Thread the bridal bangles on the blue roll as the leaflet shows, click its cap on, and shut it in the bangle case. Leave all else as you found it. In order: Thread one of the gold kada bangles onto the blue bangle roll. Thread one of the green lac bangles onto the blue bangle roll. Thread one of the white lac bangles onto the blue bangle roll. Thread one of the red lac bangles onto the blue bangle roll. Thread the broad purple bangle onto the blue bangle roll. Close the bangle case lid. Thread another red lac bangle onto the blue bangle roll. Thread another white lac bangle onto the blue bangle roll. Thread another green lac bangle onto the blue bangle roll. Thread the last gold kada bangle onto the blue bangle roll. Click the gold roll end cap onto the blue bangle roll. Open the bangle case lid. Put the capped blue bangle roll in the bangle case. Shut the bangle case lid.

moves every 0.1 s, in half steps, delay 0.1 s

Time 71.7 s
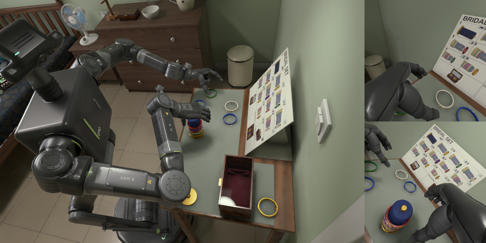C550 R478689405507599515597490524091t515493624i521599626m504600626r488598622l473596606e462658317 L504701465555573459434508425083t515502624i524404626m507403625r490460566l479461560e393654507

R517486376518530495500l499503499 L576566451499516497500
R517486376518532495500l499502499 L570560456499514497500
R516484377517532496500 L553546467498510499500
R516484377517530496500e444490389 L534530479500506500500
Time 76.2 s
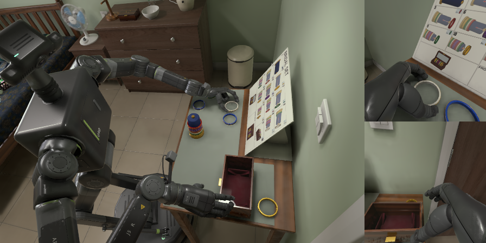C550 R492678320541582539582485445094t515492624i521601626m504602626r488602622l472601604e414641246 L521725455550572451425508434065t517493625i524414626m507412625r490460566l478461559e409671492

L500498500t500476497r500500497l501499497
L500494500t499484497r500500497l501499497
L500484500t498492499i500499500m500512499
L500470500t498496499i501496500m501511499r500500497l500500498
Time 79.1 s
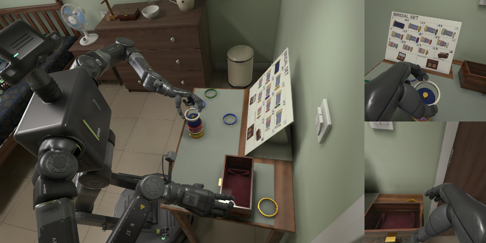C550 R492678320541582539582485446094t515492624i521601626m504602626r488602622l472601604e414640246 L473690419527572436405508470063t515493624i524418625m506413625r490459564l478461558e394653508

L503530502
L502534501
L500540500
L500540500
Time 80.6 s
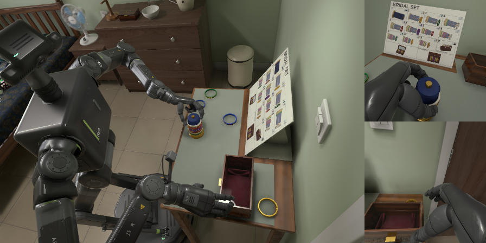C550 R492678320541582539582485445094t515492624i521601626m504602626r488602622l472601604e414640246 L474703419527572436405508470063t516493624i524418625m506412625r490459564l478461558e392658506

L483474584500490500500t499508500i500489500m500492500r500500501
L498488600500488500500t499508500i500488500m500492500l500500501
L520506604500486500500m500495500
L540524605502486501500t500502500
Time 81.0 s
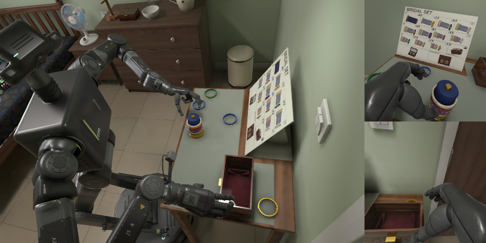C550 R492678320541582539582485446094t515492624i521601626m504602626r488602622l472601604e414640246 L471699432530572438407508464076t515499625i524409626m506406626r490459565l478461559e383647511

L551534603502486501500e498484503
L556538599502486501500r500501501l501500500
L554538598502486501500
L553538597502486501500
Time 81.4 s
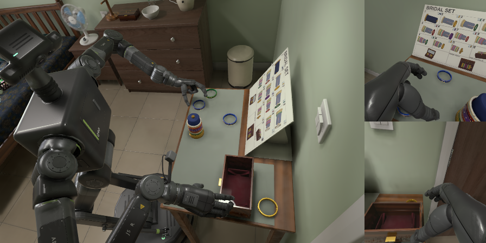C550 R492678320541582539582485445094t515492624i521601626m504602626r488602622l472601604e414640246 L480705455536573442411508455084t515503624i524404625m506404626r490459566l478461559e381643512

L553536597502486501500
L553534592502486501500
L547532584502486501500
L535524565501490498500
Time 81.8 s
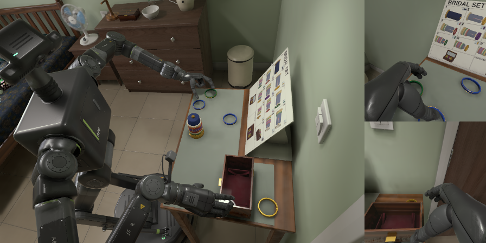C550 R492678320541582539582485446094t515492624i521601626m504602626r488602622l472601604e414640246 L489711472540573445415508448084t515503624i524404625m506404626r490460566l479461559e384646511

L525516544501492498500
L513508520
L506500506
hold
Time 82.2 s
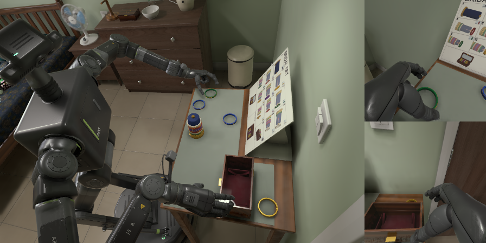C550 R492678320541582539582485446094t515492624i521601626m504602626r488602622l472601604e414640246 L496716484544573448418508443084t515503624i524404625m506404626r490460566l479461559e387649510

hold
L498508499
L498520499
L501532498
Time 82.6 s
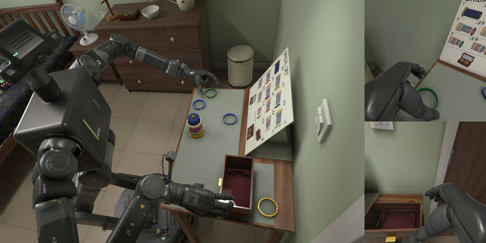C550 R492678320541582539582485446094t515492624i521601626m504602626r488602622l472601604e414640246 L496717484544573448419508443084t515503624i524404625m506404626r490460566l479461559e387649510

L501536498
L501532498
L500526500
L500512500
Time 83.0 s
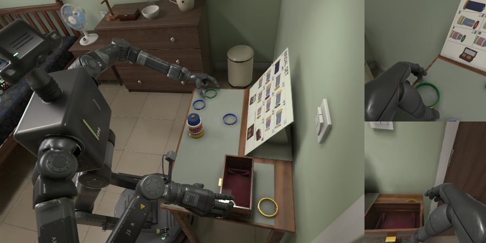C550 R492678320541582539582485446094t515492624i521601626m504602626r488602622l472601604e414640246 L496723484544573448418508443084t515503624i524404625m506404626r490460566l479461559e387654508

hold
hold
hold
Lt498498500i500503500m500502500
Lt499492500i500505500m500508500
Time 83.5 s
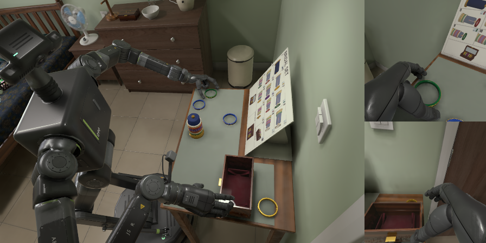C550 R492678320541582539582485446094t515492624i521601626m504602626r488602622l472601604e414640246 L496725484544573448419508443084t516503625i524404625m506404626r490460566l479461559e387656508

Lt499490500i500505500m500505500
Lt498495500i500505500m500505500
Lt498496500i500505500m500504500
Lt499491500i500505500m500506499r500500499l500500499
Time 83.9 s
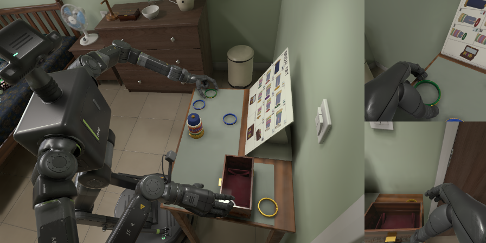C550 R492678320541582539582485446094t515492624i521601626m504602626r488602622l472601604e414640246 L496725484544573448419508443071t517496625i524410625m506410625r490460566l479461559e387656508

Lt500478499i499509500m500510499r500500497l500500497
Lt500469496i499514500m500515498
Lt499478498i500508500m500512499r500500497l501500497
L501498498t499486498r500500497
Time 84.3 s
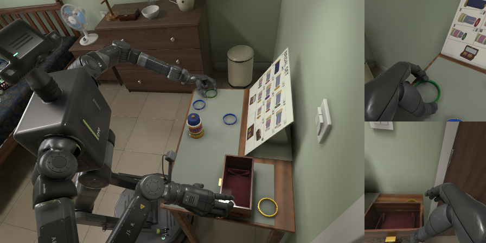C550 R492678320541582539582485446094t515492624i521601626m504602626r488602622l472601604e414640246 L496725484544573448419508443056t517488625i523423625m506410625r490460564l479461557e387656508

L501492498t498493499i500497500m500512499r500500497l501499498
L501478498t498495499i500496500m500511499r500500497l500500498
L502460497t499496500i500495500m500509499r500500497l500500498
L503442476500502500500t500497500m500507499r500499498l500499498e507452516
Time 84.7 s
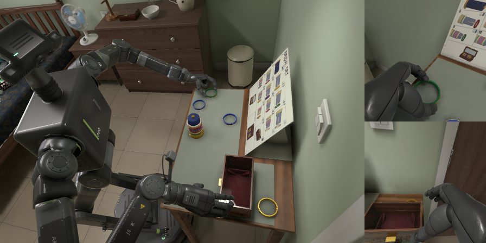C550 R492678320541582539582485446094t515492624i521601626m504602626r488602622l472601604e414640246 L496722484544573448419508442059t516490624i523421625m506411626r490460560l479460554e387655508

L505430451500506500500t500497500i500497500l500499499e512450515
L508424427500508500500t500497500m500505500r499498501l500500501e515460510
L509428411501510503500t500497500i500498500r499499502l500501502
L508430401499510502500t500497500r500500503l500501503
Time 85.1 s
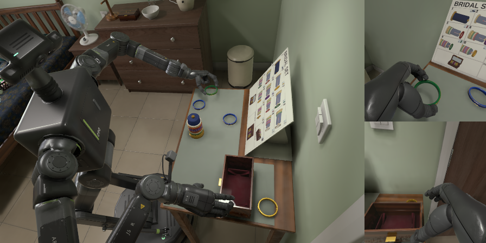C550 R492678320541582539582485445094t515492624i521601626m504602626r488602622l472601604e414640246 L497709473542573447417508445062t516492625i523417625m506412625r490459559l479460553e389646511

L505428402500510500500t500497500
L496430405500510500500r500500502l500500502
L486426409500510500500t500497500r500500502
L473428412500510500500i501499500m500503500l501500502
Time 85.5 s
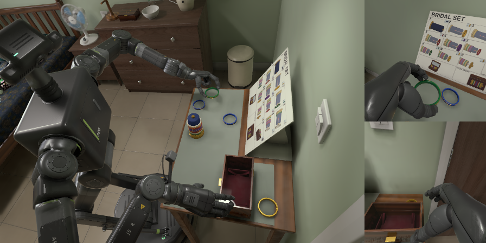C550 R492678320541582539582485445094t515492624i521601626m504602626r488602622l472601604e414640246 L497696455538574444413508451063t516493624i523416625m506413626r490459562l478460556e393644511

L462426414500510500500
L448428420500512500500t500497500r500500501
L441428425500512500500
L435430431500510500500
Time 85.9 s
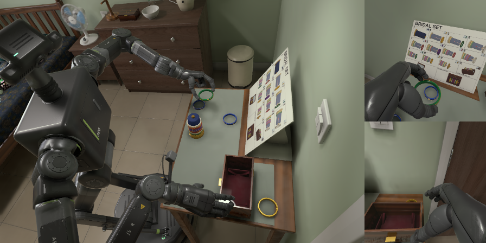C550 R492678320541582539582485446094t515492624i521601626m504602626r488602622l472601604e414640246 L489682438534574442410508457064t516493624i524416625m506413626r490459564l479460558e395642511

L437440432498510499500e506484501
L442476435498512499500
L452524441499512502500
L469566455499512502500
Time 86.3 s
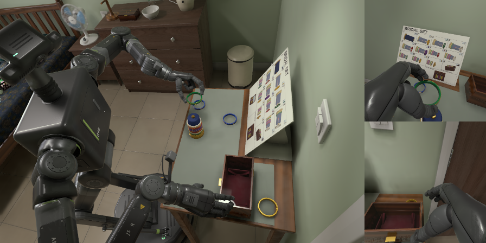C550 R492678320541582539582485445094t515492624i521601626m504602626r488602622l472601604e414640246 L477674425531574440407509463064t516493624i524416625m506413626r490459564l479460558e395640511

L485584472500510500500
L495576485500506500500
L496552491500504500500
L499526494
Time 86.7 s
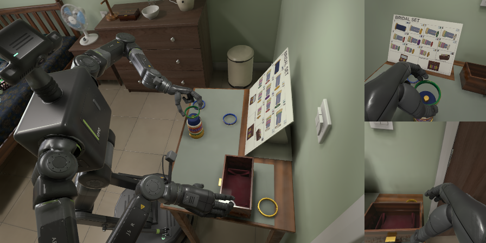C550 R492678320541582539582485446094t515492624i521601626m504602626r488602622l472601604e414640246 L474688419527574438405508468064t516493624i524416625m506413626r490459564l479460558e397648509

hold
hold
hold
L500510504
L499524506
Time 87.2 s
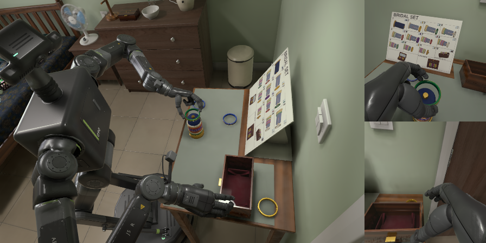C550 R492678320541582539582485446094t515492624i521601626m504602626r488602622l472601604e414640246 L474690419526574438405508469064t516493624i524416625m506413626r490459564l479460558e397650508

L499536506
L501538503
L500536500e502512497
L500530500
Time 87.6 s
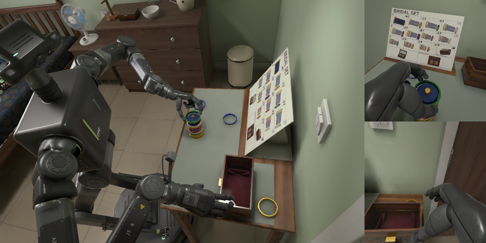C550 R492678320541582539582485446094t515492624i521601626m504602626r488602622l472601604e414640246 L473695419526574438405508469064t516493624i524416625m506413626r490459564l479460558e396652508

L500518500
hold
hold
hold
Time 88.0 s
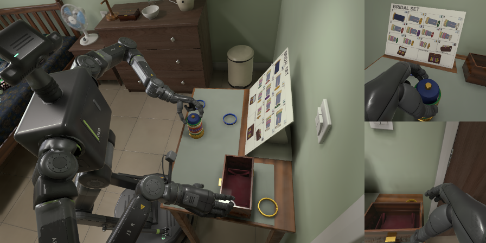C550 R492678320541582539582485445094t515492624i521601626m504602626r488602622l472601604e414641246 L473701419526574438405508469064t516493624i524416625m506413626r490459564l479460558e396653507

hold
L502498501
L504498500
hold
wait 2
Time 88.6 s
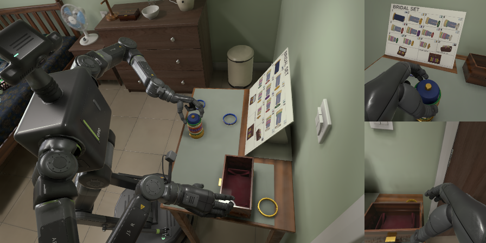C550 R492678320541582539582485445094t515492624i521601626m504602626r488602622l472601604e414641246 L474700419527574438405508469064t516493624i524416625m506413626r490459564l479460558e396653507

R500486500497494501500t500502500m500498500r500498500l500498501 L499498502t500498500m500503500
R502472501493488503500t500505500i500497500m500496500r500496500l500496502 L499494502t500499500m500501500
R504454500489480503500 L499484506500496500500t500501500m500499500
R508446498485472505500i500497500m500497500r500497500 L497472512500490500500t500501500i500498500m500498500
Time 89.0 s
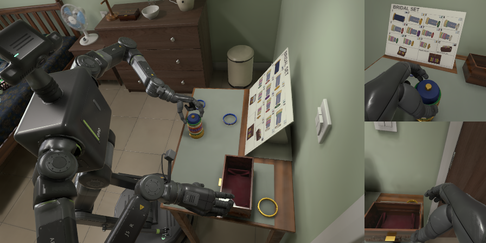C550 R492675320538584539585484450088t515496625i521599626m504599626r488599622l472598605e413639245 L474700419527574438405508469064t516493624i524416625m506412626r490459564l479460558e396653507

R518460490482466503500t500503501i499500500m500499500 L494452529500480500500t500502500i500497500m500498500
R531484484481464504500t501513502i500495501m500497500 L494440548500474500500t500506500i500492500m500494500r500500501l500500501
R545514477481464504500t500501500i500501500m500500499 L499448573500468500500t499511500i500487500m500489500
R556534471481464504500t500508500i500497500m500498499 L507466594500466500500t499512500i500488500m500489499
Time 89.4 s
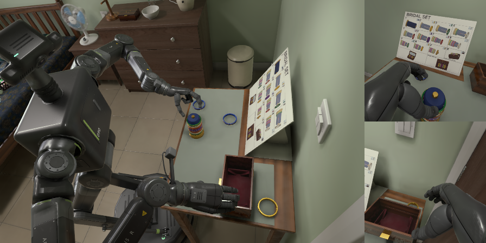C550 R496670318528589536594482473077t515504626i521595626m504596626r488597622l472597606e412634244 L473691426535574442410508456074t516498625i524409626m506408626r490459565l479460558e393649509

R560546469481464504500t500516500i500492501m500496500 L511480606500466500500i500492500r500501501
R560546469479464503500t500494499i500500499m500500501 L510482608500468500500
R560542476479462503500 L510480608499468502500
R560538483479462503500m500502500 L510478605502466501500l500501501
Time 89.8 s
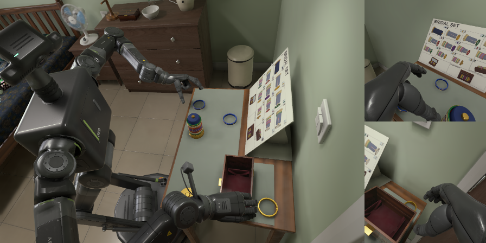C550 R507678312516594529599483499072t515507626i521593626m504595626r488597622l472597606e415636245 L475686447547574451423508437095t515508624i524398626m506398625r490460566l479460559e384640513

R561532496480464502500e554516527 L511474603502466501500
R562524506480464502500 L511474603500466500500
R564516519479464503500 L511474599500468500500
R565512532479462503500 L510476589500472500500
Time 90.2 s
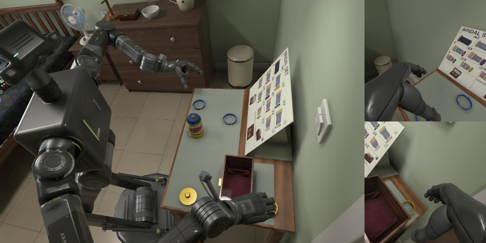C550 R519685311508598520596487526083t515498624i521596625m504596625r488597622l472597606e425640250 L477681468557574463439508421095t515508624i524399626m506398625r490460566l479461560e377631514

R565506543479462503500 L508480566500480500500
R565504548479464503500 L505486545500486500500
R558514546479466503500 L501494522
R548532540485472502500
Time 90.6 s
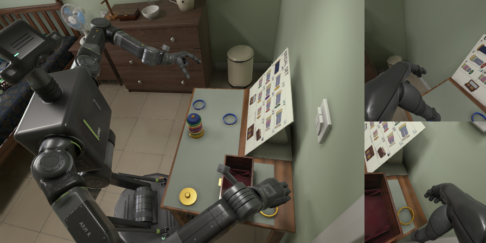C550 R532686319502600507586495550083t515497624i521596625m504596625r488597622l472597606e441643263 L479678480561574471450507414095t515508624i524399626m506398625r490460566l479461560e373627515

R532568525490482501500 L498498499
R515596510
R502612501e500542519
R498604499e497538517
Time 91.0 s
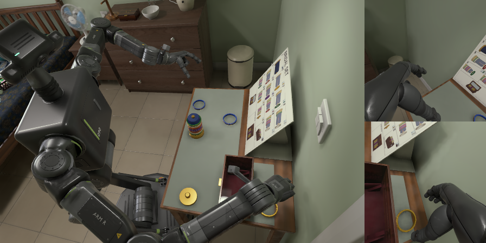C550 R537701324500600501580500559083t515497624i521596625m504596625r488597622l472597606e449648273 L479678481561574471450507414095t515508624i524399626m506398625r490460566l479461560e373627515

R497580498
R498554499
R498526499
hold
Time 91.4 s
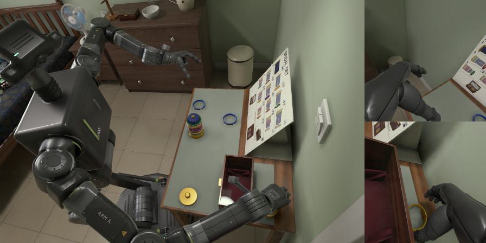C550 R537716323500600501581499559083t515497624i521596625m504596625r488597622l472597606e449654276 L479678481561574471450508414095t515508624i524399626m506398625r490460566l479461560e373627515

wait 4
R499498497
L497498498
hold
hold
